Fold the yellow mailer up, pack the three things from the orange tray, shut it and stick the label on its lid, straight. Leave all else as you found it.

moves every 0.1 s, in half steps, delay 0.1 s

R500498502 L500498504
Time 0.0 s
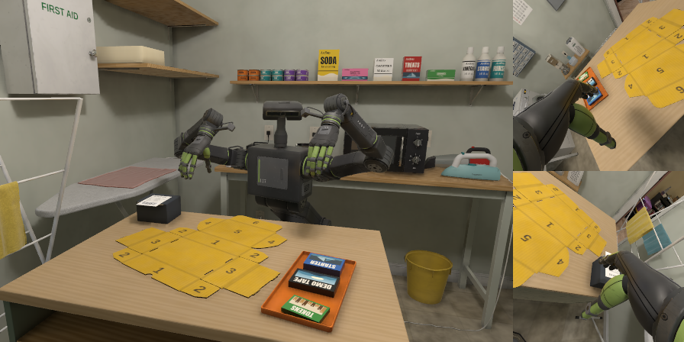C512 R447569562500600500448500415096t515488623i521606624m504606625r487607622l472604602e418557637 L547554512500600501552500586096t515512623i521394624m504394625r487393622l472396602e612553560

B502503499
L498496502 B506512497
B511525494
R504500496 B516537492
B521546490
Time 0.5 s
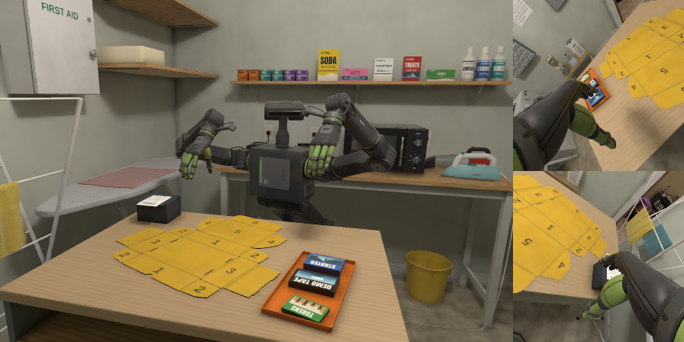C512 R451569555500600499447499415096t515488623i521606624m504606625r487607622l472604602e424557630 L550553504500600500553500585096t515512623i521394624m504394625r487393622l472396602e616553550

B524552489
L500500500 B526555487
B526556487
B525554488
B523549489
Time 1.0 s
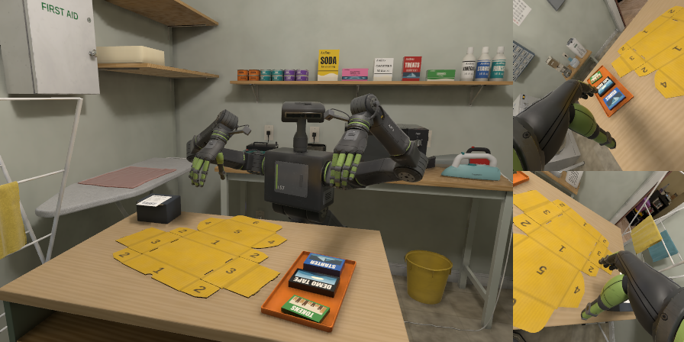C512 R465569528499600500443500418096t515488623i521606624m504606625r487607622l472604602e440557608 L562554472500600501557499582096t515512623i521394624m504394625r487393622l472396602e629553519

B519542490
B515533492
B510521495
B504509498
hold
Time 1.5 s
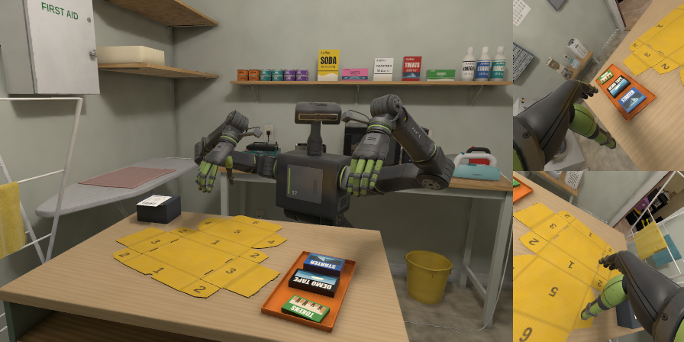C512 R470569518499600500441500419096t515488623i521606624m504606625r487607622l472604602e448557596 L566554460500600501559499581096t515512623i521394624m504394625r487393622l472396602e634553503

hold
hold
hold
hold
hold
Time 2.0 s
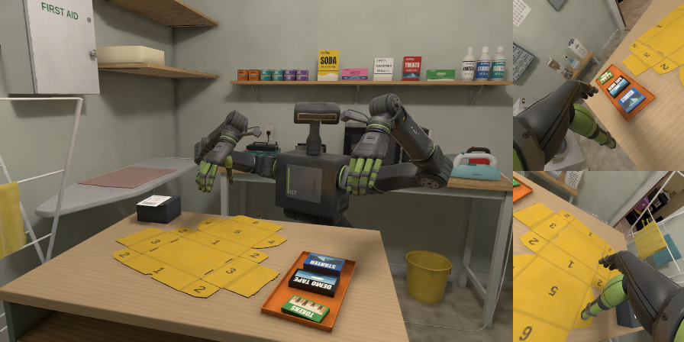C512 R470569518500600500441500419096t515488623i521606624m504606625r487607622l472604602e448557596 L566554460500600501559499581096t515512623i521394624m504394625r487393622l472396602e634553503

hold
hold
hold
hold
R500492502e500494498 L500492502e500494500
R500480502e500482500 L500480502e500482500
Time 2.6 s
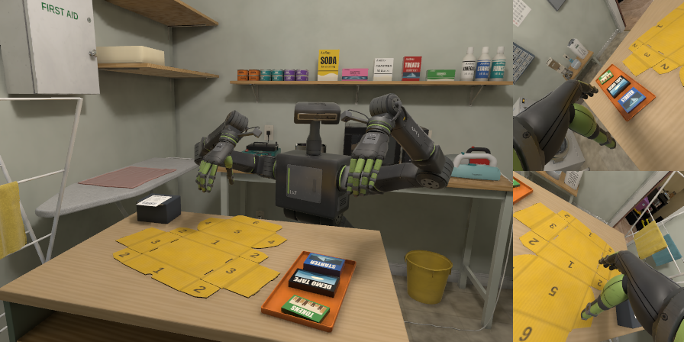C512 R470568518500600500441500419096t515488623i521606624m504606625r487607622l472604602e448556596 L566554461500600501559499581096t515512623i521394624m504394625r487393622l472396602e634552503

R500466504e500468500 L500466504e500468500
R498456504e502458500 L498454504e498460500
R498446504e504454498 L498444504e494454499
R500450502e502456498 L500450502e496456498
R500454502e502456498 L500454502e500458500
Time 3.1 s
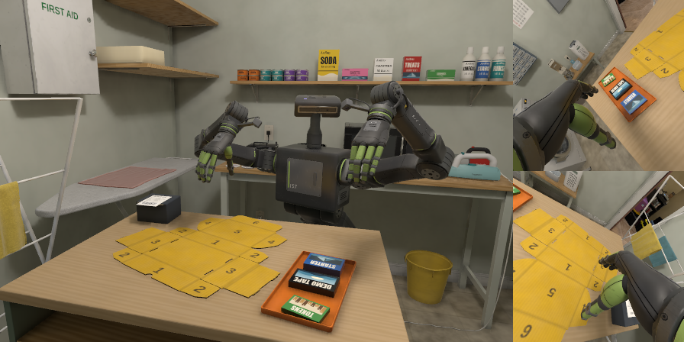C512 R470558519500600500441500419096t515488623i521606624m504606625r487607622l472604602e448545596 L566543461500600501559500581096t515512623i521394624m504394625r487393622l472396602e633542503

R500458502e500460500 L500458502e500460500
R500458504e500460500 L500458504e500460500
R500458504e500460500 L500458504e500460500
R498460504e500462500 L500458504e500460500
R498460504e500462500 L498460504e500462500
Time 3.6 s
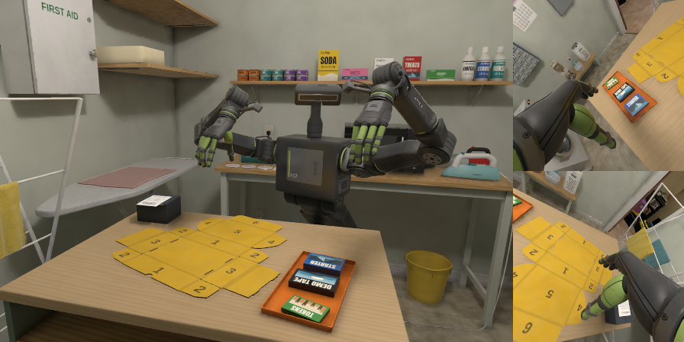C512 R470546518500600500441500419096t515488623i521606624m504606625r487607622l472604602e448534596 L566531461500600501559499581096t515512623i521394624m504394625r487393622l472396602e634530503

R498460504e500462500 L498460504e500462500
R500460502e500462498 L500458504e500462498
R500460502e500460498 L500456504e500460500
R500464504e498464500 L500464502e502462500
R500476504e496474500 L500476502e504472500
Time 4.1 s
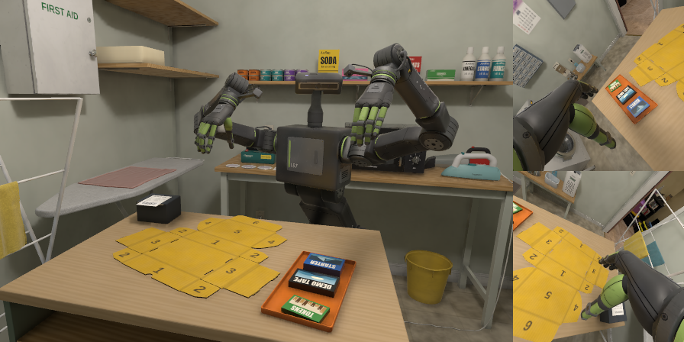C512 R470535518500600500441500419096t515488623i521606624m504606625r487607622l472604602e448524596 L566520461500600501559500581096t515512623i521394624m504394625r487393622l472396602e634520503

hold
hold
R498498504
hold
hold
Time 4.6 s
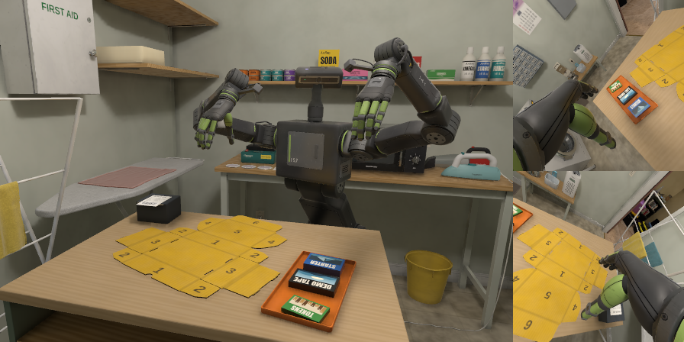C512 R470535518500600500441500419096t515488623i521606624m504606625r487607622l472604602e448522596 L566520461500600501559499581096t515512623i521394624m504394625r487393622l472396602e635518503

hold
R502498502500500498500 L498496504
R506502501499498494500
R514508499499496490500e500504498
R522512498499496484500e498506500
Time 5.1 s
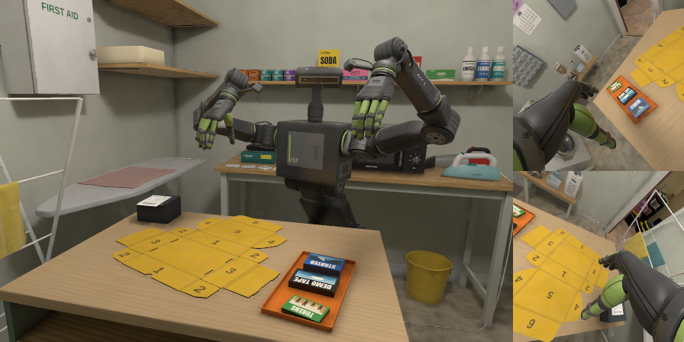C512 R472536518504600500442502418096t515488623i521606624m504606625r487607622l472604602e448523596 L566519461500600501559500581096t515512623i521394624m504394625r487393622l472396602e634518503

R530516497498496476500e496508502
R538518499497496470500e494510505
R544518498499494464500e494516503
R552518499500494458500e492518505
R560514501500496452500e492520505
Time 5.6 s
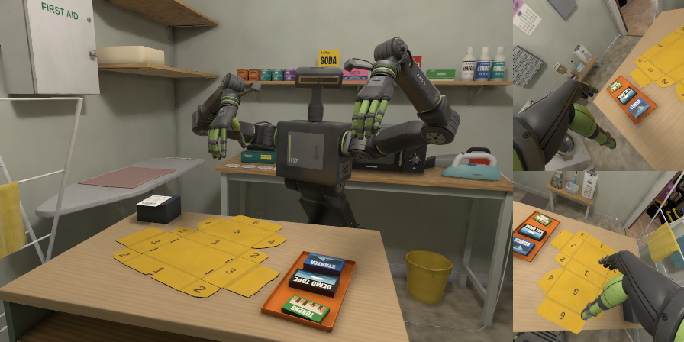C512 R484541517533594500449518416096t515488623i521606624m504606625r487607622l472604602e446526597 L566519461500600501559500581096t515512623i521394624m504394625r487393622l472396602e634518503

R567508504501498446500e491520509
R569500508505500437500e491526507
R571490510506502433500e491528507
R569480510510506427500e491528509
R563466511513508421500e491532509
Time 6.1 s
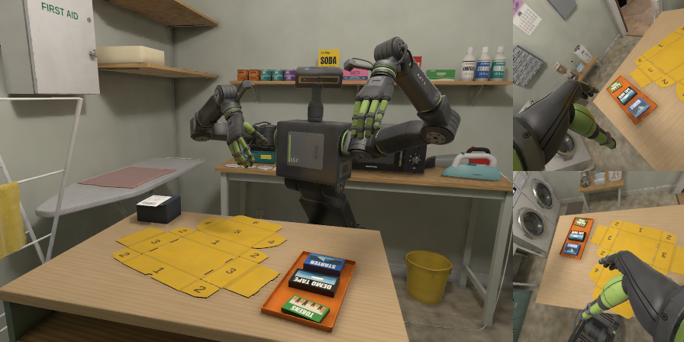C512 R507538518584553503471551419096t515488623i521606624m504606625r487607622l472604602e443533600 L566520461500600501559500581096t515512623i521394624m504394625r487393622l472396602e634518503

R555452509519510416500e491530511
R541440507524514412500e489528517
R524434502530516409500e489536517
R506426495534518407500e491538515 Le502496502
R489424487540520402500e493536513
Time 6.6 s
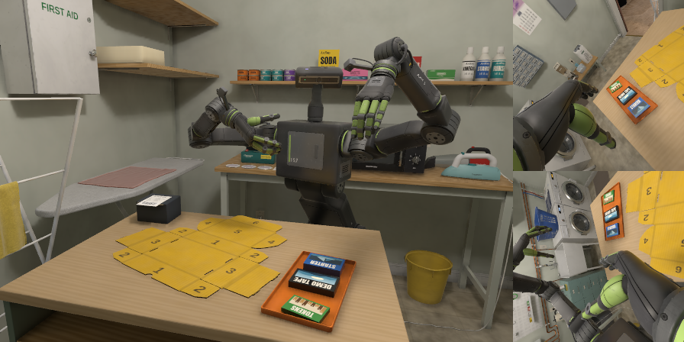C512 R515517517596472492517577438096t515488623i521606624m504606625r487607622l472604602e441541604 L566519461500600501559500581096t515512623i521394624m504394625r487393622l472396602e635518503

R474428476549518395500e497540508
R455434464557518391500e499538506
R436454455563516390500e501542506
R421482449567514390500e503548506
R413506443571512389500e504544504
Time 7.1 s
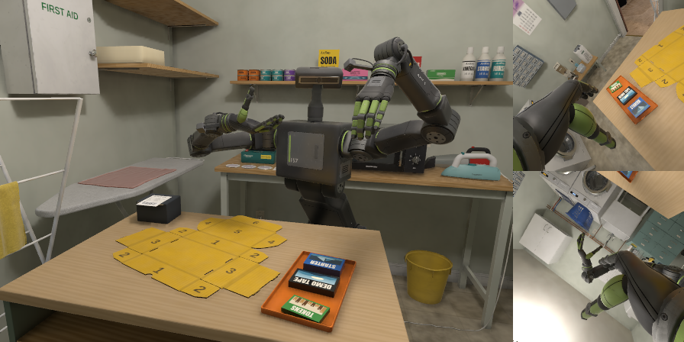C512 R497504503528421445582550471096t515488623i521606624m504606625r487607622l472604602e440552606 L566519461500600501559500581096t515512623i521394624m504394625r487393622l472396602e635518503

R411534442573510391500e505544506
R415560445573508391500e506540503
R423584450575508393500
R438606459577506397500
R460624473576506401500
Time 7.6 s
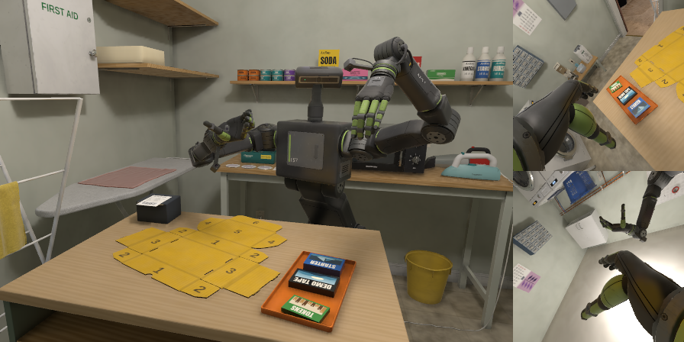C512 R474528487468485407592473473096t515488623i521606624m504606625r487607622l472604602e442562607 L566519461500600501559500581096t515512623i521394624m504394625r487393622l472396602e635518503

R479632490574504405500
R492632505573504413500e508532505
R491620517568506428500e506526505
R484602527561508442500e503516508
R475582534556510453500e497506512
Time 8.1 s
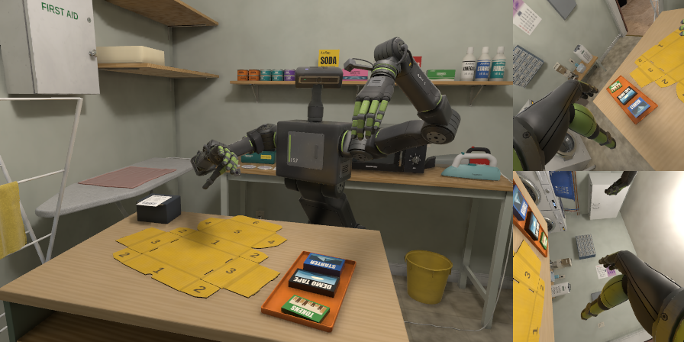C512 R471561490477557421561446443096t515488623i521606624m504606625r487607622l472604602e444570609 L566519461500600501559500581096t515512623i521394624m504394625r487393622l472396602e635518503

R475568538551508459500e495502514
R480556542543504464500e495502514
R488546541537502469500e495498512
R493538541534500473500e497500508
R497528538530500477500e499502506
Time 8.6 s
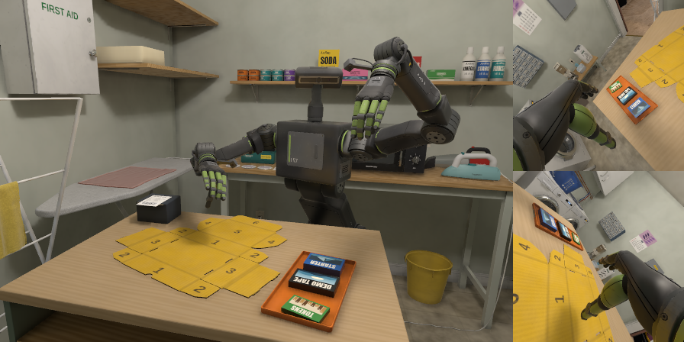C512 R468579502501589454541458419096t515488623i521606624m504606625r487607622l472604602e443571613 L566519461500600501559500581096t515512623i521394624m504394625r487393622l472396602e635518503

R501522536526500480500
R503514530521498484500
R502508524515498487500
R502504518509498491500
R501502510506500495500
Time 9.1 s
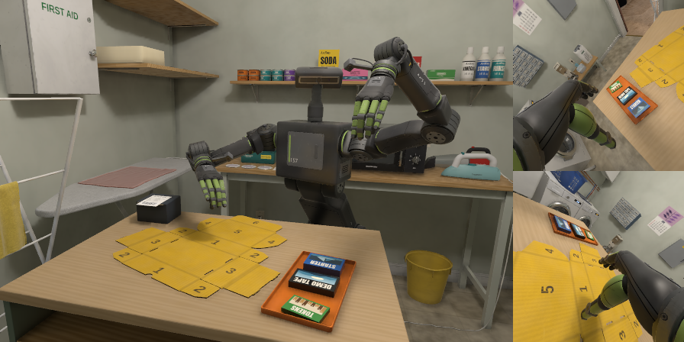C512 R469583509513594468538465414096t515488623i521606624m504606625r487607622l472604602e442571615 L566519461500600501559500581096t515512623i521394624m504394625r487393622l472396602e635518503

hold
hold
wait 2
R500496504
hold
R498496504
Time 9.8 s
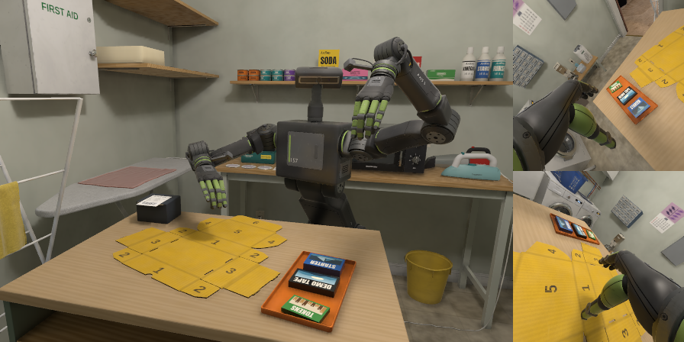C512 R469583509513594469537466414096t515488623i521606624m504606625r487607622l472604602e442571615 L566519461500600501559500581096t515512623i521394624m504394625r487393622l472396602e635518503

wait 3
Rt500499500i500502500
Rt500493497i500508496m500504498r500502499
Rt498485492i500516491m500511493r500509495l500505497
Rt500480488i500521486m500520487r500513492l499509494
Rt500483488i500519485m500519486r500520485l498516486
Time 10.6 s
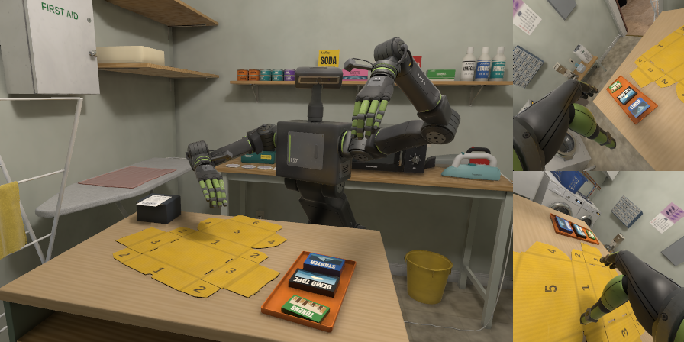C512 R469583509513594469537466414096t514474616i521619618m504617619r487614617l472608600e442571615 L566519461500600501559500581096t515512623i521394624m504394625r487393622l472396602e635518503

Rt499490491l498516484
Rt501496495m500506494
Rt501498497r500504496
Rt501499498m500501499l499503496
Rl499503496 L498498502
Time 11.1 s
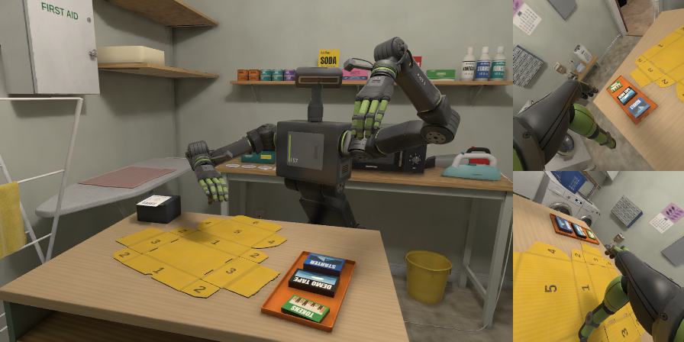C512 R469583509513594469537466414096t515464607i521629607m504630608r487630604l470622587e442571615 L566519461500600501559500581096t515512623i521394624m504394625r487393622l472396602e635518503

Rr500501500 L490502501500504500500
L474508496498512500500
Rl499503496 L457516490496520500500e475512484
L438526483496526502500e466518479
L422536481496532504500e458524476
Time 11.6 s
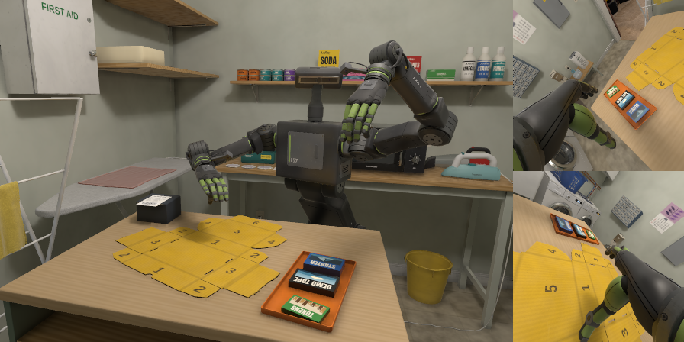C512 R469582509513594469537466414096t515464606i521630607m504630608r487631604l470623586e442571615 L554524457499600499572502570096t515512623i521394624m504394625r487393622l472396602e630520500

L410546480495538506500e452528474
R500498504 L402558480493540511500e447540472
L396566481493540515500e443550473
L392578483493540517500e440560475
L392586485492538519500e442568481
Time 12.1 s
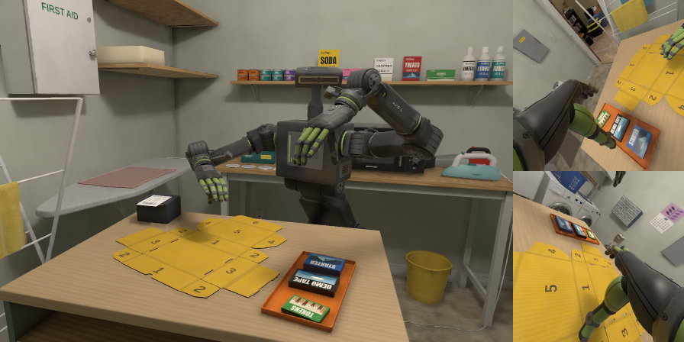C512 R469583509513594469537466414096t515464606i521630607m504630608r487631604l470623586e442571615 L529540452488599496590512542096t515512623i521394624m504394625r487393622l472396602e615532493

L397594489492534521500e447572487
L407598490494528523500e447576493
L419598493494522523500e454580498
L431596496494516523500e460580503
L444588497494510521500e469574509
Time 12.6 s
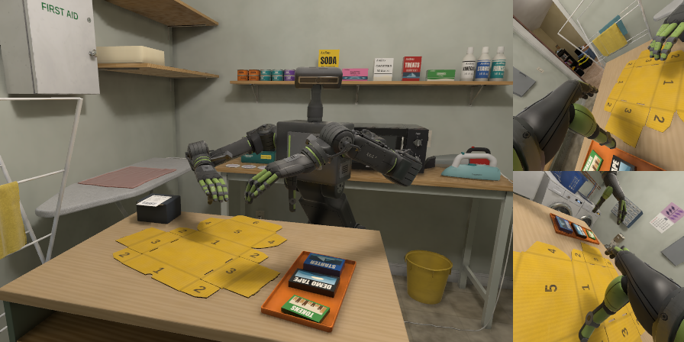C512 R469583509513594469537466414096t515464606i521630607m504630608r487631604l470623586e442571615 L504567449468595496593532517096t515512623i521394624m504394625r487393622l472396602e602552492

L456578498495504516500e473562510
L468566501497502512500e477550510
L478548502497502508500e483536510
L488530501498500504500
L496512502
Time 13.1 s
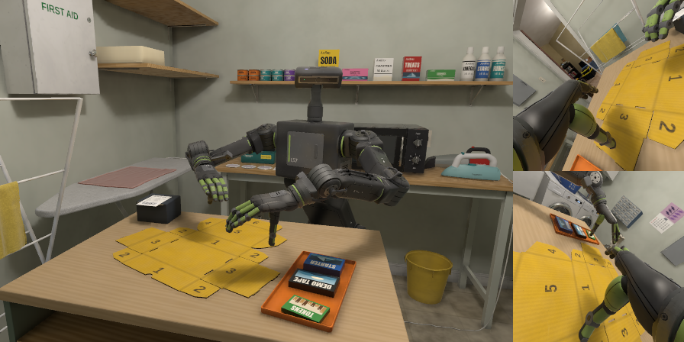C512 R469583509513594469537466414096t515464606i521630607m504630608r487631604l470623586e442570615 L495584448459591494590542514096t515512623i521394624m504394625r487393622l472396602e597564494

hold
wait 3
L500496502
L500494504
hold
L502496504
